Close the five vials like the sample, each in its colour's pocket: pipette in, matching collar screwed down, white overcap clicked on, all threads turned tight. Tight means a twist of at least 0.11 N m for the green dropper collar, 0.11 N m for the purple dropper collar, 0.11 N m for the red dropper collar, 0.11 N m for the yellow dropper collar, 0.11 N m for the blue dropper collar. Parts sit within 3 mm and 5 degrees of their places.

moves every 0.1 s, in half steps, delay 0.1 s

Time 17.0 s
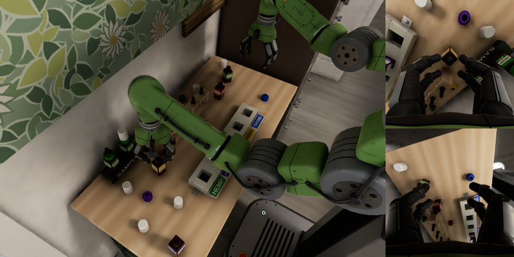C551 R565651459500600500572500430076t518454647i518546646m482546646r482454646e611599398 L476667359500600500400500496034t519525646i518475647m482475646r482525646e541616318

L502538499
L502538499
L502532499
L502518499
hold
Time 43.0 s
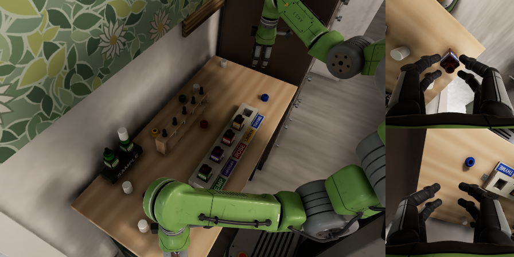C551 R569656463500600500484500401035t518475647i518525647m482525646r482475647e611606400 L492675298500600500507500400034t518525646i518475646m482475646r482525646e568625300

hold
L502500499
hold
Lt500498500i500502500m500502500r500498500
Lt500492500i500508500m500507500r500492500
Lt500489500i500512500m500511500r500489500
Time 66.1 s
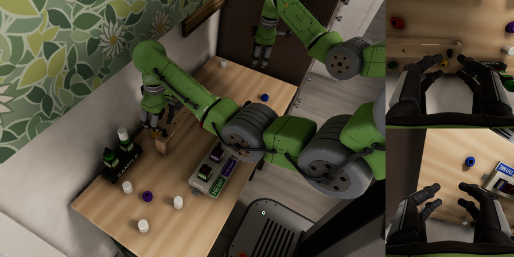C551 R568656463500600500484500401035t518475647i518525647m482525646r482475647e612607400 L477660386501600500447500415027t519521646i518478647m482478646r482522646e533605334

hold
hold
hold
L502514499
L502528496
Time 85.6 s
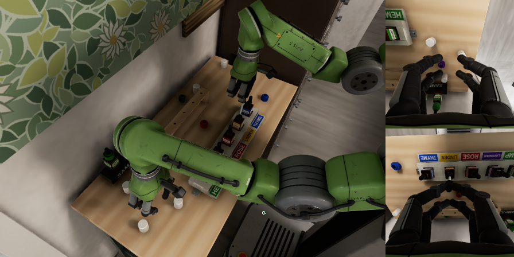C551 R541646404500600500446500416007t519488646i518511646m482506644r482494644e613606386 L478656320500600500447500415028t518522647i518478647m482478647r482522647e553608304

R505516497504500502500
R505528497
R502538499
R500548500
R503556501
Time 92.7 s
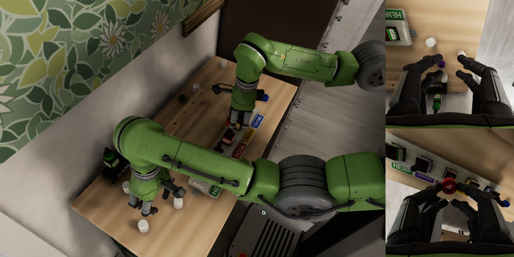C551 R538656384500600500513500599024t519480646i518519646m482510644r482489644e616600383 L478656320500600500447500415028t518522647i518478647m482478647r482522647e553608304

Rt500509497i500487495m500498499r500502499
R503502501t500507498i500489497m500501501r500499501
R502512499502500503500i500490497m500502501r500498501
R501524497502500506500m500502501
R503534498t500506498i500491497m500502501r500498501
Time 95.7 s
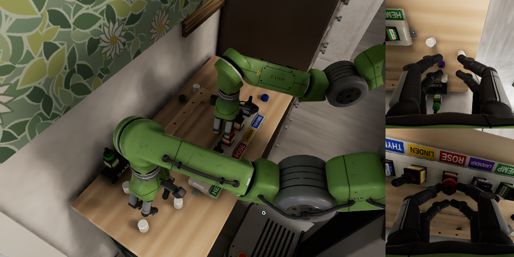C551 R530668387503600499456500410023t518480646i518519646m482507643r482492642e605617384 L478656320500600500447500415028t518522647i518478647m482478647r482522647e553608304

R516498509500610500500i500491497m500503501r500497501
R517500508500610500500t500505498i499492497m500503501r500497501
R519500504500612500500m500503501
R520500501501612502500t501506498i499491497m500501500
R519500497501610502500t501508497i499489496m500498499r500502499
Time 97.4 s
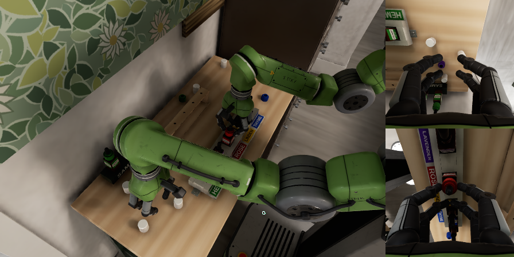C551 R537668388499600497418500558026t518479646i518521647m482507643r482492643e613623384 L478656320500600500447500415028t518522647i518478647m482478647r482522647e553608304

R500500500500496500500t500494499i500505499m500509501r500492501
R498500501500476500500t500495500i500506500m500515503r500486503
R495500503502450499500t500497500i500504500m500515503r500486503
R491500504503420501500m500511503r500489503
R488498503503396501500m500506501
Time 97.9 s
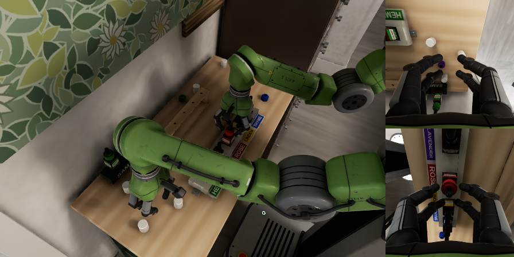C551 R536668389499600498409500542038t518473646i518527646m482520645r482480645e611622384 L479656320500600500447500415028t518522647i518478647m482478647r482522647e553608304

R486498500503386501500m500503501r500497501
R483498497501384502500r500498500
R486498493501384502500m500501500
R488500489501384502500m500501500
R491500487500384500500
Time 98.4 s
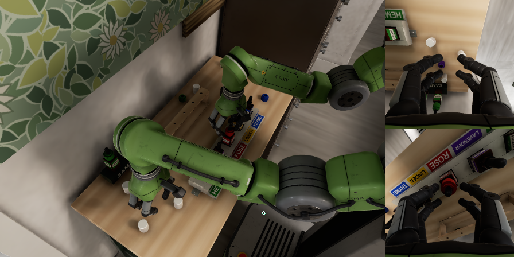C551 R531668388500600500417500445038t518473646i518527646m482526647r482474647e607620384 L478656320500600500447500415028t518522647i518478647m482478647r482522647e553608304

R494498484500386500500
R496498483500386500500
R501498483500384500500
R505500482498384501500
R508500483498384501500
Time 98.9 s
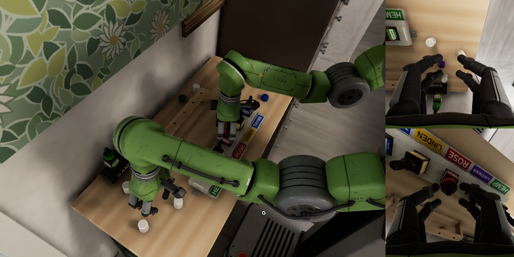C551 R529668384501600500508500400038t518473646i518527646m482527646r482473646e605617383 L478656320500600500447500415028t518522647i518478647m482478647r482522647e553608304

R512498485500384500500
R516498487500386500500
R518500491498386501500
R518498495498384501500
R519498499500384500500
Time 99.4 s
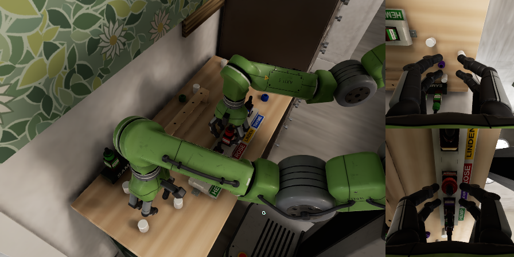C551 R532668380500600500591500459038t518473646i518527646m482527646r482473646e609614383 L478656320500600500447500415028t518522647i518478647m482478647r482522647e553608304

R520500501500384500500
R519500504498384501500
R517500508498384501500
R515498512500386500500
R513498513500386500500
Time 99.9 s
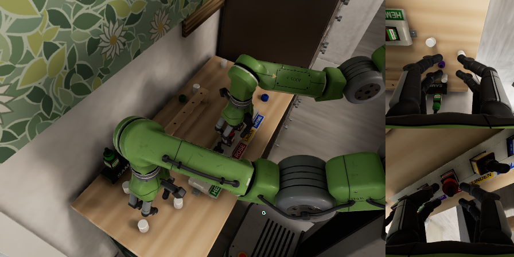C551 R537668381500600500580500560038t518473646i518527646m482527646r482473646e614611383 L478656320500600500447500415028t518522647i518478647m482478647r482522647e553608304

R510500515500384500500
R507500517498388501500
R504498517498404501500
R502498511501426502500
R502500506501458502500
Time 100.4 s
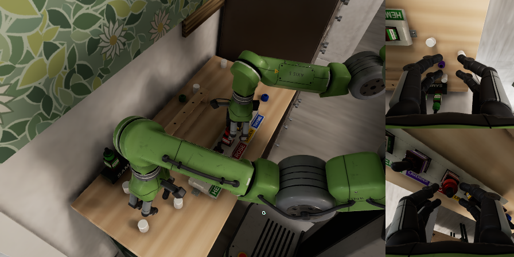C551 R538668385500600499492501600038t518473646i518527646m482527646r482473646e615608384 L478656320500600500447500415028t518522647i518478647m482478647r482522647e553608304

hold
R503498501500498500500
R502498499
Rt500502500i500498500m500498500r500502500
R503498501t500508500i500493500m500495500r500505500
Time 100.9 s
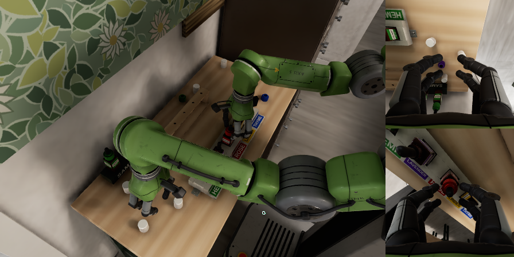C551 R538668386500600500473500596038t518473646i518527646m482527646r482473646e616607384 L478656320500600500447500415028t518522647i518478647m482478647r482522647e553608304

R504498502t500505500i500491500
Rt500505500i500496500m500495500r500505500
R503500501i500496500m500495500r500505500
Rt500501500i500501500r500505500
R502500499500504500500t500505498i500492498m500493498r500507498
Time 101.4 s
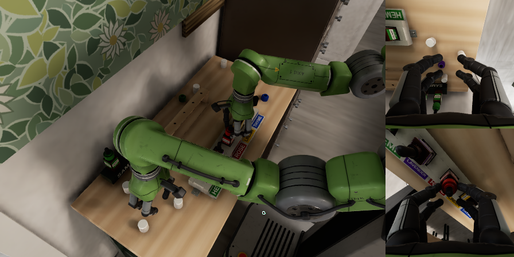C551 R538668386500600500473500596027t518479647i518521646m482521646r482479646e616607384 L478656320500600500447500415028t518522647i518478647m482478647r482522647e553608304

R502502496500524500500t500511496i500483494m500486495r500514495
R503500493500550500500t500516494i500476490m500480491r500519491
R502500489500580500500m500484493
R500500486500600500500t500517494i500476491m500490496r500510496
R496500483500610500500i500477491m500493497r500507497
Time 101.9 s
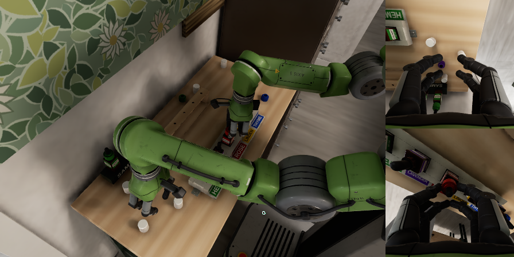C551 R538668385500600500508500600023t518480646i518519646m482506641r482494641e616609383 L478656320500600500447500415028t518522647i518478647m482478647r482522647e553608304

R494500484500612500500i500478491
R491500487500612500500t500515495i500478492m500494498r500506498
R488500489500612500500t500514495i500480492m500496498r500504498
R486500493500612500500t500513495i500481493m500497499r500503499
R485500496500612500500t500512496i500482494m500498499r500502499
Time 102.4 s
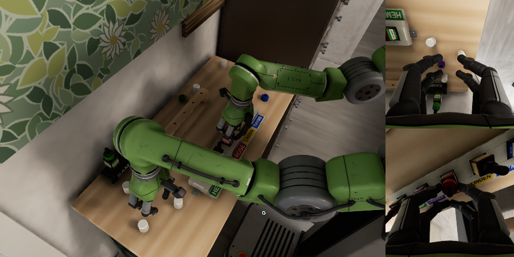C551 R536668381500600500589500545023t518481646i518519646m482506642r482494642e613613383 L478656320500600500447500415028t518522647i518478647m482478647r482522647e553608304

R486500500500612500500t500511497i500484495m500499500r500501500
R485500503500612500500t500510497
R486500507500612500500i500485495m500500501r500500501
R488500511500612500500t500509497i500486495m500501500r500499500
R490500514500612500500t500508497i500488496m500502501r500498501
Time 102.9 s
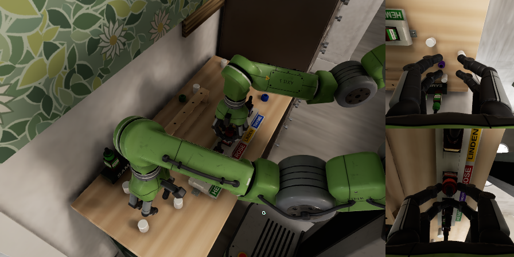C551 R532668381500600500584500446023t518480647i518520647m482507643r482493643e608616383 L478656320500600500447500415028t518522647i518478647m482478647r482522647e553608304

R493500514500612500500t500507498i500489497m500503501r500497501
R497500517500612500500t500506498i500490497m500504501r500497501
R499500517501612502500
R504502517500612500500
R507500517500612500500t500508498i500488497m500499500
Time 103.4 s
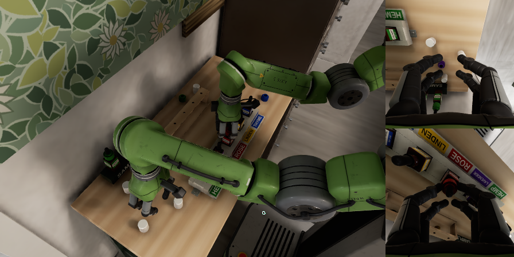C551 R530668385500600500497500400024t518480647i518520647m482511644r482490644e606618384 L478656320500600500447500415028t518522647i518478647m482478647r482522647e553608304

R510500515500612500500t500509497i500486495m500497499r500503499
R513500513500612500500t500510497i500485495m500496499
R515500512500612500500i500486495
R517500508502612499500t500509497i500487496m500499500r500501500
R518500505502612499500t500508497i500488496m500502500r500498500
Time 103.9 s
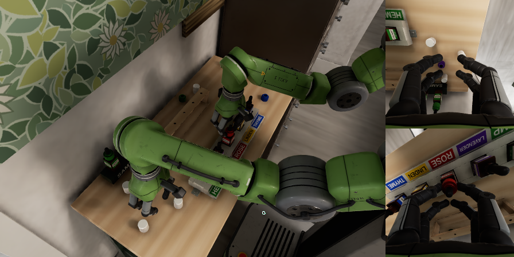C551 R532668389500600499412500452024t518480647i518520647m482508643r482492643e608621384 L478656320500600500447500415028t518522647i518478647m482478647r482522647e553608304

R520502501500612500500t500507498i500489497m500503501r500497501
R519502497501612502500t500506498i500490497m500504501r500496501
R518500495500606500500t500507498m500502501r500498501
R512500497500566500500t500508497i500489496m500499500r500501500
R504500499500524500500t500509497i500487496m500498499
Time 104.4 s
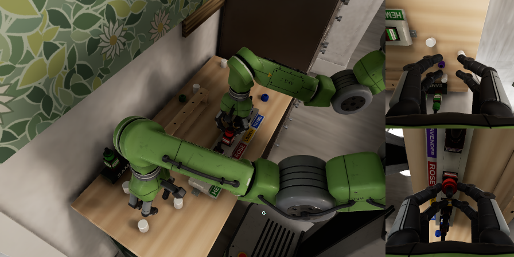C551 R536668389500600500413500549024t518480647i518520647m482511644r482489644e612624384 L479656320500600500447500415028t518522647i518478647m482478647r482522647e553608304

Rm500497499r500503499
hold
Rt500506498i500490497m500499500r500501500
Rt500502499i500497499m500501500r500499500
R503498501t500499500i500501500
Rt500499500i500502500m500503500r500497500
Rt500498500i500502500m500503501r500497501
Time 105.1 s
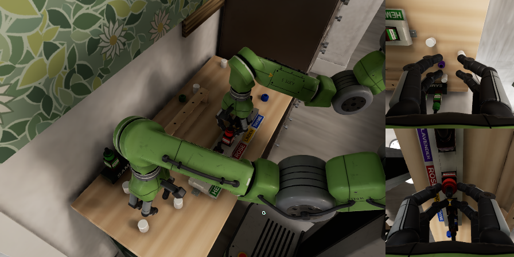C551 R537668389500600500419500558026t518478647i518521647m482509643r482490643e612624384 L478656320500600500447500415028t518522647i518478647m482478647r482522647e553608304

R502500499t500498500i500502500m500504501r500496501
R502502499500496500500t500495500i500505500m500509501r500491501
R498500501500476500500i500505500m500512502r500488502
R495498503500450500500m500512502r500488502
R492498506500424500500
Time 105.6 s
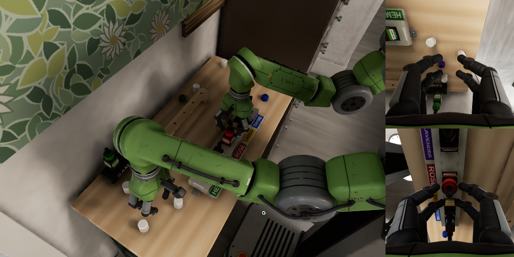C551 R536669389500600500412500548036t518473647i518526647m482520645r482480645e612624384 L478656320500600500447500415028t518522647i518478647m482478647r482522647e553608304

R489500505500406500500m500505501r500495501
R486500500500398500500m500503501
R486500497500398500500
R487498494500396500500
R488498493498396501500
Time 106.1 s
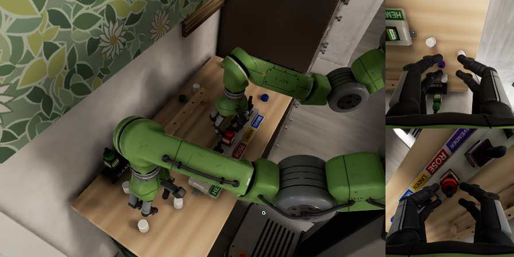C551 R532669389501600500407501463038t518473647i518527647m482526647r482474646e608622384 L478656320500600500447500415028t518522647i518478647m482478647r482522647e553608304

R491498489498396501500
R494500487501398502500
R496498486501396502500
R497500485500396500500
R502500484500396500500
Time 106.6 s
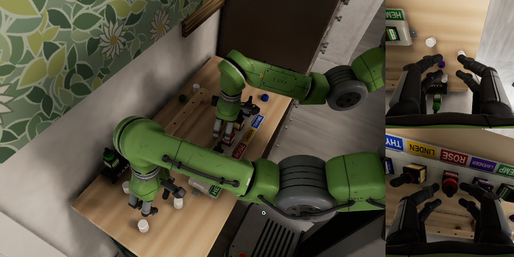C551 R530669386500600500477500403038t518473647i518527647m482527647r482474646e606620384 L478656320500600500447500415028t518522647i518478647m482478647r482522647e553608304

R503498483498400501500
R506498487500412500500
R506498491500430500500
R506500494500458500500e504486499 Le500502500
hold
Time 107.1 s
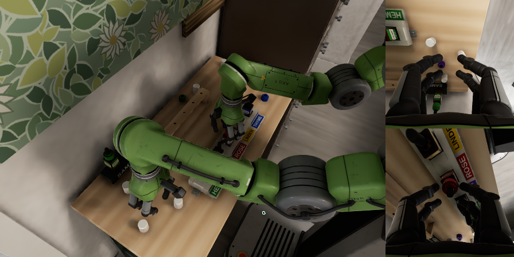C551 R530669383500600500553500415038t518473647i518527647m482527647r482474646e606618383 L479656320500600500447500415028t518522647i518478647m482478647r482522647e553608304

hold
hold
R502496499t500504500i500497500m500497500r500502500
Rt500509500i500491500m500492500r500508500
Rt500513500i500487500m500488500r500511500
